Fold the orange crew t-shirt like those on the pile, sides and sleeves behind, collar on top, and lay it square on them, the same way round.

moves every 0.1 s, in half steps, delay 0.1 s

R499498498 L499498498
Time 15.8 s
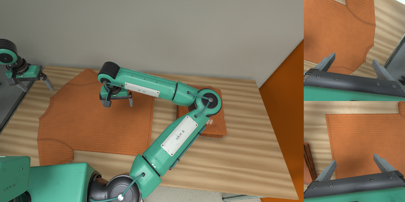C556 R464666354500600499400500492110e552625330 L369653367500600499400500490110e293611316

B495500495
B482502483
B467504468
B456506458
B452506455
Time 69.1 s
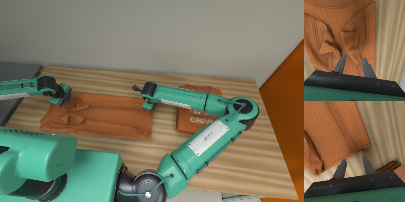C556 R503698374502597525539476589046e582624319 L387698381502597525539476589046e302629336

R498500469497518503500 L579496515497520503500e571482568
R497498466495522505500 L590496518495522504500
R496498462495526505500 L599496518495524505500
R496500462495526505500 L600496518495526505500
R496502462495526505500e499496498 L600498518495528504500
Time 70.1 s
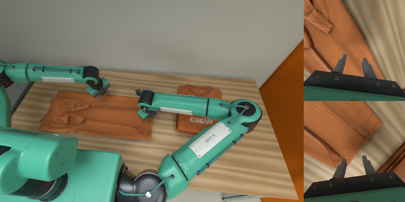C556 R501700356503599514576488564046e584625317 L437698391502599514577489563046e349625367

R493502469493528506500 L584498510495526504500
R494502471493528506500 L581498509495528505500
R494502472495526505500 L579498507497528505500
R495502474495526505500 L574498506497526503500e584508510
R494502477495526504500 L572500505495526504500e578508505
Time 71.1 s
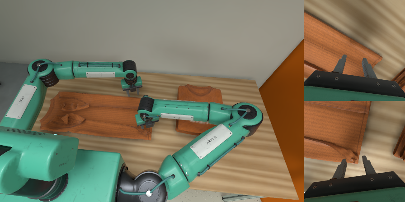C556 R499703343500600505597499522046e585628316 L478700396500600504598499522046e391631371

R495512483498520501500 L559520502498522501500
R495514483498520501500 L556524501498520501500
R496516485496520501500e497506505 L549524499498518501500
R494514487496518501500 L543522498498518501500
R495512489498516501500 L537520498498516499500
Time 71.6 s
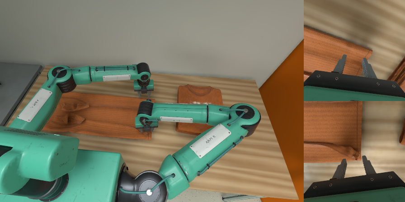C556 R498707339500600502600500503046e585630317 L494706397499600501600501504046e408638367

R495510491498512501500 L530516496499514498500
R496508493498510501500 L524512495500512500500
R496506495498508501500 L516508498500508500500
R499504496500506500500 L512506497500504500500
R499502498500504500500 L506504498500502500500
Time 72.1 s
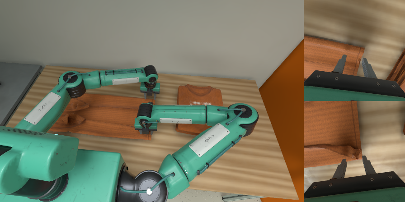C556 R497709337500600500600500493046e585632317 L501710396499600500600501493046e415641365

hold
R498498499
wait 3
R496498499 L497496497
L495496497
R495498497
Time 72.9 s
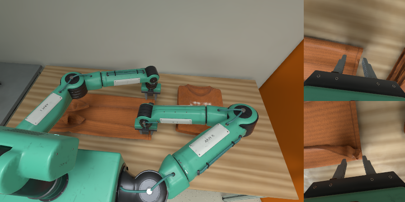C556 R497710337500600500600500492046e584632318 L502710396499600500600501492046e415642365

hold
hold
hold
R498506499 L498506499
R498516499 L498516499e505508496
R496524499 L498526499499500498500e501512498
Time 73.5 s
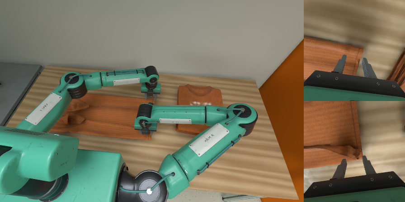C556 R497711337500600500600500492046e584633318 L501712396499600500600501492046e415642365

R496528499e498516507 L496528501
R496530499e498516507 L496530501
R496528499e494512510 L496528501502502499500
R498526499 L498528499
R498520499 L496520501501500498497
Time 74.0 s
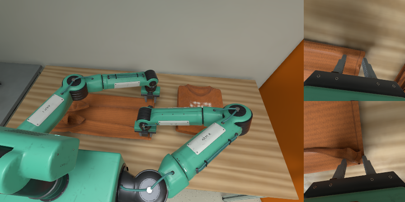C556 R496719337500600500600500492046e583637321 L501720397500600500600500491046e416646365

R498512499 L498512499499500498509
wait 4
L498502499
hold
hold
R498502499500500500497 L496502499500498500497
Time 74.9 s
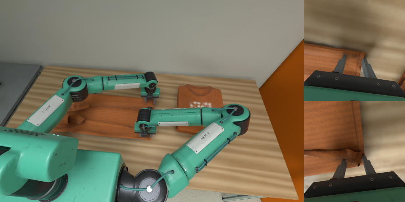C556 R496720338500600500600500492046e582637321 L501722397501600500600499491045e416647365

R496502499
L494502500500500500497
R496502499500500500497 L494502500
R493502498 L494502500500500500497
R493502498500500500497 L493502498
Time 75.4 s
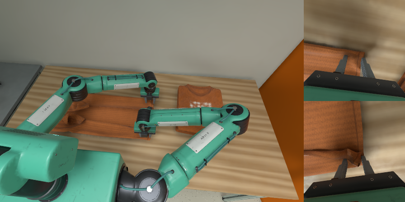C556 R496720338500600500600500492041e582637322 L500722397501600500600499492037e415647365

R494502500 L493502498500500500497
R494502500501500502497 L494502500
L494502500500500500497
R495502497500500500497 L493502498
R493502498 L493502498501500502497
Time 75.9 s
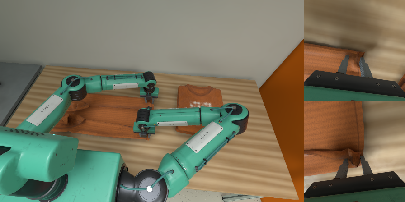C556 R495720338500600501600500492034e581638322 L499722397501600500600499492032e413647365

R493502498498500501497 L492502500
R494502500 L494502500500500500497
R494502500500500500497 L494502500
L494502500500500500497
R493502498500500500497 L492502500
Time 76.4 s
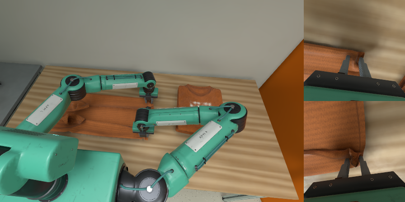C556 R494720338500600500600500492028e580638324 L498722397500600500600500492024e413647366

L492502500500500500497
R494502500500500500497
R494502500 L493502498500500500497
R493502498500500500497 L493502498
L494502500500500500497
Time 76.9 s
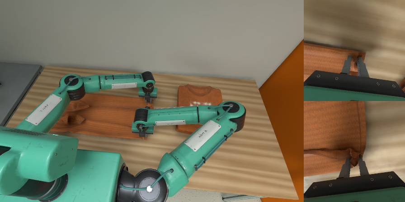C556 R493720338500600500600500492021e580638325 L497722397501600500600499492019e412647366

R493502498500500500497 L494502500
L494502500500500500497
R494502500500500500497 L494502500
L494502500500500500497
R498502499499500502497
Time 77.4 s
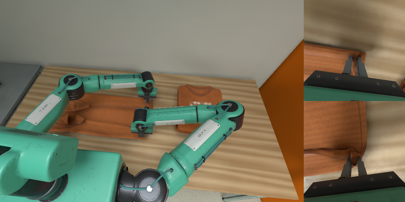C556 R492720338500600501600500492017e579638326 L497722397501600500600499492012e411647366

L496502499500500500497
R498502499500500500497
L498502499501500502497
R497502497500500500497
hold
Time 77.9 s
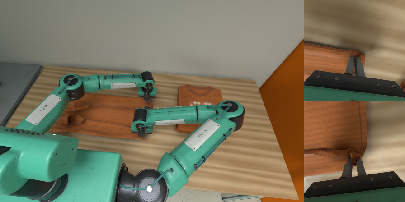C556 R492720338500600500600500492012e579638325 L497722397500600500600500492005e411647366

hold
hold
R495492497500500500494 L493492498500500500490
R491480498500500500494 L491478498
R487464499e495478504 L487462499
R485452500e493466506 L485450500e485474506
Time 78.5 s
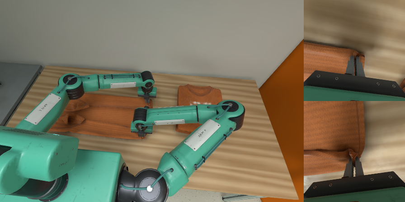C556 R491718338500600500600500492006e578636326 L496719397500600500600500492004e409645367

R481440499e497478503 L481438499e481464505
R475432501500500500490e486462510 L479430500e476460505
R473432499499500498500 L475432499499500498500e469468507
R469430500499500496500 L471430500499500496500e467464507
R469436500498500494500 L467436501498500494500
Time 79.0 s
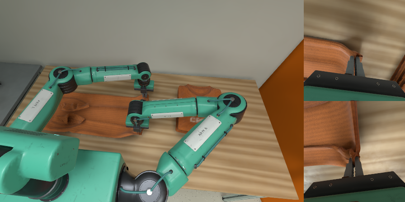C556 R486701338500600501600500492005e574625329 L491702398501600500600499492004e401634369

R467438501498500492500 L467438501500500494500
R463440502500500492500 L465440499500500494500
R461442501500500494500 L463442500498500494500
R461444501498500494500 L459444501498500492500
R461448501498500494500 L459448501498500492500e451478501
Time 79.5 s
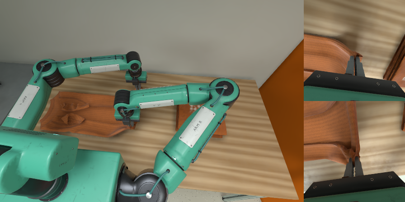C556 R477685339506600500599494492005e562614336 L482686399507600500599493492004e387627371

R457450502500500492500 L457450502500500492500e450476499
R454452500500500492500e440458523 L454452500500500494500
R451454501500500492500e439458521 L451454501500502492500
R451456501500500492500 L451454501500502492500
R451460501498500492500 L449458502498500492500
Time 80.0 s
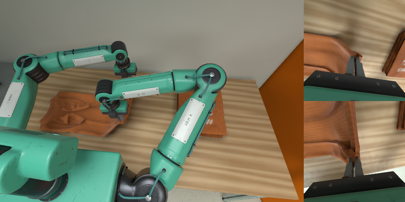C556 R465672340513599499599486492005e547602342 L470674400514599499599486491004e372622370

R451462501498500492500 L451462503498500492500
R454468500500500494500 L455468502500500494500
R463474500500500494500 L461474501501500496500
R473482499 L473478499499500496500
R481488499499500498500 L481486499
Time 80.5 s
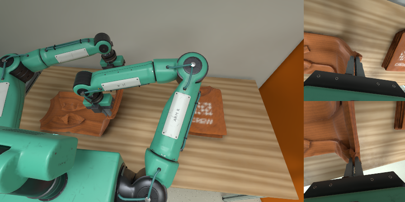C556 R453663341520598498598480492005e533597345 L458665400520598499598480492004e360621368

R491492498 L490494501499500498500
R498496499
L501498498
hold
hold
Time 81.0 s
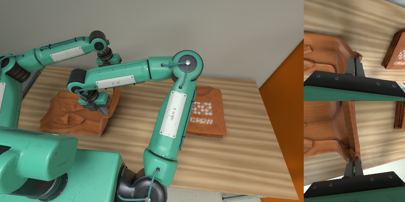C556 R451662341520598498598480492005e532596346 L456664401521598498597479492004e359621368

hold
hold
R501500498 L501498498
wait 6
B500503500
B500512500
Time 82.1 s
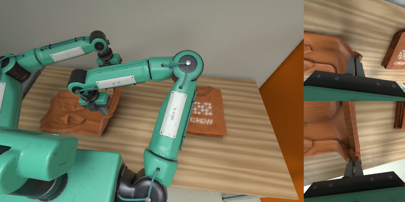C556 R451663341520598498598480492005e531596346 L456664401521598498597479492004e358621368

B500525500
R491498498501500498500 B500538500
L489498499 B500549500
R493498498 B500557500
B500562500
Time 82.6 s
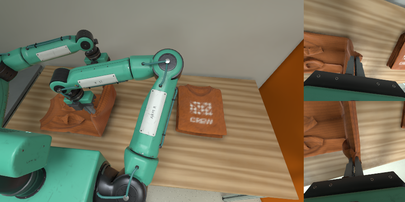C556 R429662343520598499598480492005e509596348 L434664403521598498597479492004e337621370

B500563500
B500562500
B500558500
B500551500
B500542500
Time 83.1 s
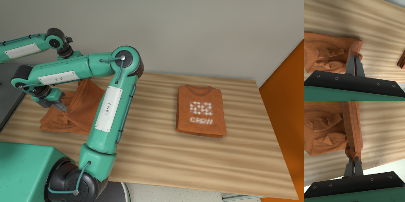C556 R397662346521598499598479492005e478596350 L402664405521598498597478492004e305621373

B500530500
B500517500
hold
hold
hold
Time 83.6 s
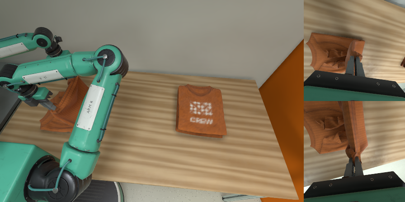C556 R390662346520598499598480492005e470596351 L395664406521598498597479492004e297621374

hold
hold
hold
hold
hold
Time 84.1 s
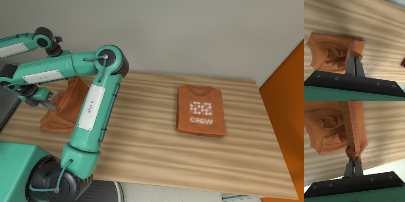C556 R390662346520598499598479492005e470596351 L394664406521598498597479492004e297621374

hold
hold
hold
R493506498499500498500 L493504498499500498500
R487512497499500496500 L487512499501500496500
R479522500500500494500 L478522502500500494500
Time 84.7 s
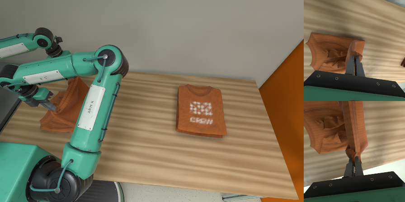C556 R389664346522598498597478492005e467596352 L393665406522597498597478492004e295622373

R471528500500500492500 L471528502500500492500
R465536499499500490500 L465536499499500490500
R461544501499500490500 L463542500499500488500
R461548501501500487500 L461546502499500488500
R463548500501500487500 L461548502499500488500e448538485
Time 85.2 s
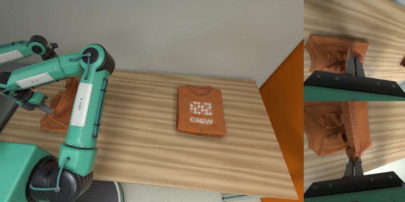C556 R379675347531595498595469492005e451600357 L384676407531595497595469492004e283632371

R465548499499500490500 L463548502499500488500
R466550499499500490500 L465548501499498488500
R468552498499500488500 L469550502499500488500
R469550500499500488500 L468550503499500488500
R469552500501500489500 L469552502499500490500
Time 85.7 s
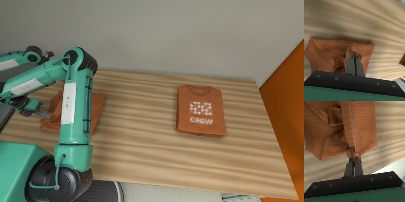C556 R370688348542591496591458493005e433607361 L374690408542591496591458493004e270643366

R471552500501500489500 L471552502501500489500e465538479
R473554499499500490500 L473552501501500487500e467536478
R473554499499500490500 L471552502499500488500e469538478
R475556499499500490500 L473554501499500488500e473542478
R477554500501500489500 L475552501499498490500e478536481
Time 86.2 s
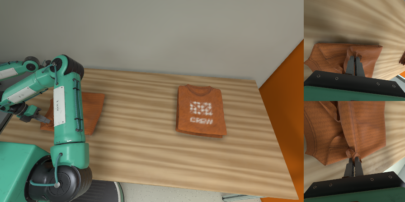C556 R362704349551586495586449493005e417618361 L366705409551586495585449493004e261653360

R481548499501500489500 L479548500499498490500
R483540499500500492500 L484540500500500492500
R487530499500500494500 L488530501500500494500
R494522500 L494520500501500496500
R499510498
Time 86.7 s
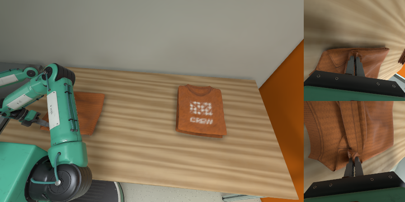C556 R357714349557582495582443493005e407626360 L362715409557582495582443494004e257660356

L501502498
R501498498
hold
hold
R501498498500500500521 L501498498500500500522
hold
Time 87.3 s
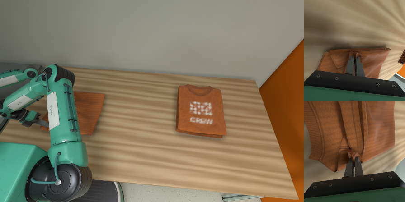C556 R357714349557582496582443493005e407626360 L362716409557582496582443493004e257660356

hold
hold
hold
R498494499501500502500 L498492499501500502500
R493488498499500504500 L494486500501500504500
R491480498500500508500 L491478498500500506500
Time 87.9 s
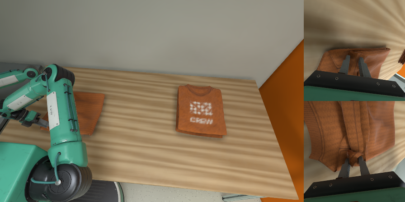C556 R357714349556583496582444493026e408625360 L361715409556582496582443493026e256659356

R492472500501500512500 L491472498501500510500
R494460500502500514500 L493460498502500514500
R499450498500500516500 L499450496500500516500e513462515
R512436497501500518500 L512434497501500518500e523450523
R524426497501500518500 L524426495502500520500e535446530
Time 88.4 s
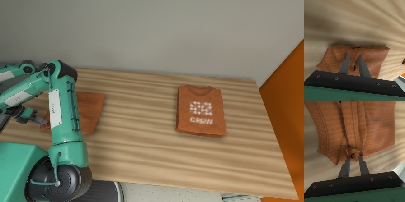C556 R355704349545589496589454493026e417617361 L359705409547588496588453493026e259650359

R534436497501500518500 L533438493502500522500e545450533
R540458495501500518500e576474504 L542458493502500520500
R544480494500500516500 L546478493501500518500
R548492495502500516500 L550490492502500516500
R558502492500500515500 L556504491502500516500
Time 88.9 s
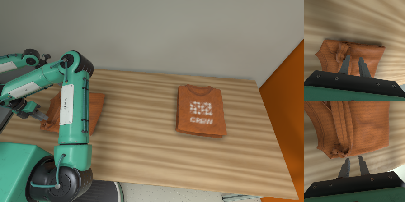C556 R365692348530595498595470492026e437610362 L369693408530595498595470493026e272639367

R565500494500500515500 L566500492502500516500
R571500493500500515500 L575500492500500516500
R579500493502500514500 L578500491500500515500
R587502490502500514500 L584502489502500514500
R591502491502500514500 L592502489502500516500e607486520
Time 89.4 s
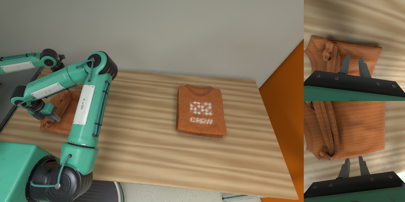C556 R383693347516599499598484492026e465610359 L388694407516599498598484493026e295636375

R595502490500500515500 L597502490502500516500e618484515
R597504492500500515500 L597504490502500514500e621490508
R589504492501500512500 L590504489501500512500
R575502492501500510500 L576502491503500510500
R556502493500500506500 L556502493502500506500
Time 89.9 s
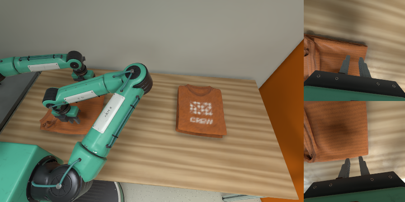C556 R408694345503600500600497492026e498615344 L413695404503600499600497492026e325633377

R540502495501500504500 L540502495501500504500
R520500498e525500478 L518500497
Re507496494 L503498497
hold
hold
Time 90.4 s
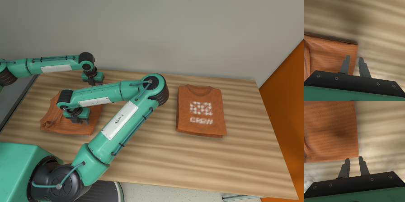C556 R416695344500600500600500492026e505616339 L421696404500600500600500492026e332634376

hold
L499498498
hold
hold
R496498499
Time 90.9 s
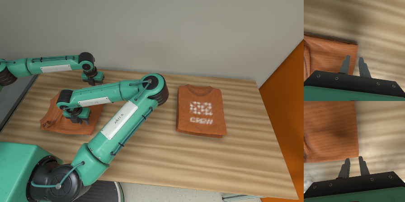C556 R416695344500600500600500492026e505616339 L421696404500600500600500492026e332634376

hold
hold
hold
B500497500
B500486500
B500471500
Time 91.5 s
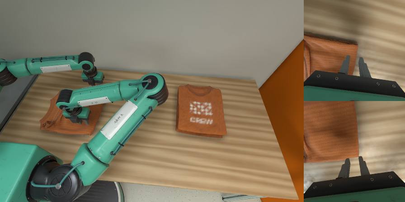C556 R416695344500600500600500492026e507616339 L421696404500600500600500492026e334634376

B500457501
B500447500
B500443500
B500444500
B500449500
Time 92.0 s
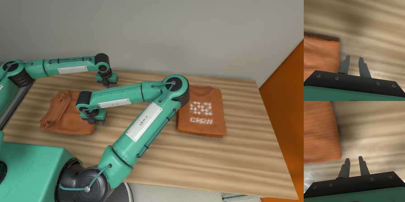C556 R442695342500600500600500492026e534616337 L447696401500600500600500492026e361634373

B500459500
B500472500
B500487500
hold
hold
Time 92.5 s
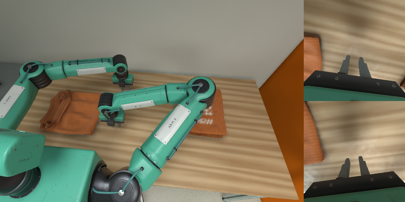C556 R458695341499600500600501492026e546616336 L463696400500600500600500492026e373634372

R492502500502500506522 L491500498502500506522 B500500500
R488506501502500514500 L487506497502500514500
R476510503502500520500 L474510497502500520500
R460514505501500527500 L458514497501500527500
R450518506503500532500 L448518500503500532500
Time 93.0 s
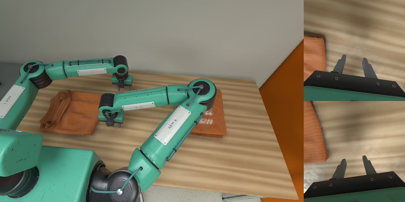C556 R453696341488599501599512492048e549622335 L458698400489599501599511492048e376633372

R448520506503500534500 L448522500503500534500
R450522506503500534500 L448524500503500534500
R448524506501500535500e513552496 L446524499503500534500e526498495
R445526505501500535500e510552497 L446524499503500534500e526500495
R445526505503500534500 L446524500503500534500
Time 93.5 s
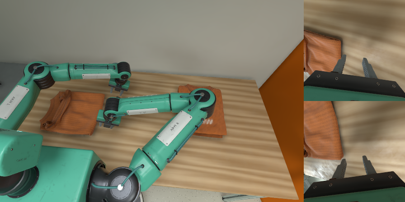C556 R439703344458591503591542493048e552635335 L444704400458591504591542493048e381632371

R448528506505500532500 L446528500502500531500
R448532506504500528500 L446532500502500529500
R449534504503500526500 L448534500501500527500
R453532503503500524500e491552505 L454532500502500522500
R463524500501500518500e490544503 L465524499503500518500
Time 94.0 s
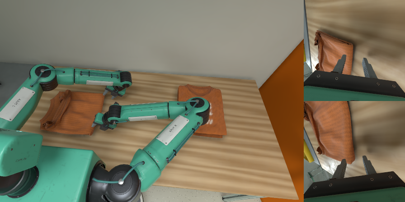C556 R426711346436577505576564494048e551651336 L430713401436576505576565494048e383638371

R473516499501500512500e494532502 L475516499501500512500
R487508497500500508500 L485506500500500506500
R496502499 L494502500501500502500
hold
hold
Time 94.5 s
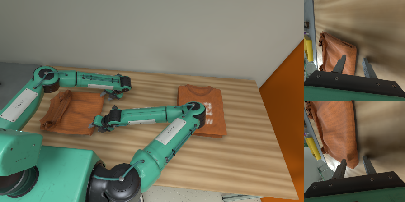C556 R422715346429571505570571494048e550656336 L426716401430571506571571494048e384639370

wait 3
L495498497
hold
L498498499
hold
hold
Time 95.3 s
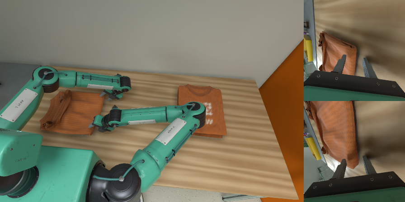C556 R422715346429571505570571494048e550656336 L426716401430571506571570494048e384639370

R493500498 L493500498
R487502497 L487500499
R481502499 L481500499
R477502500502500499500 L477500500
R475502499 L475500501
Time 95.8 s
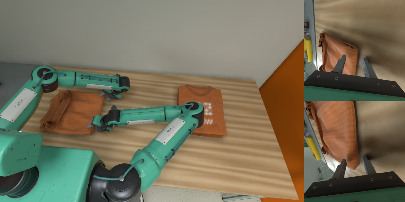C556 R419715347429571506570571494048e547658338 L423717401430571506571570494048e381639371

R477500498 L475498501
R477498498e478502517 L475498499
R477498500e478500517 L475498501e486492502
R479498500 L479498500
R484498500 L484498500
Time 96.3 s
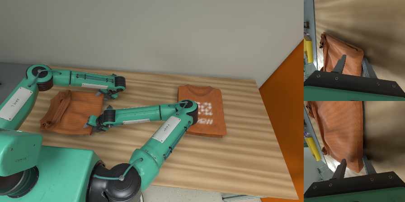C556 R413715347430571506571571495048e542660342 L417717402430571506571570494048e376637372

hold
hold
hold
hold
R497500497500500500497 L497500497500500500497
hold
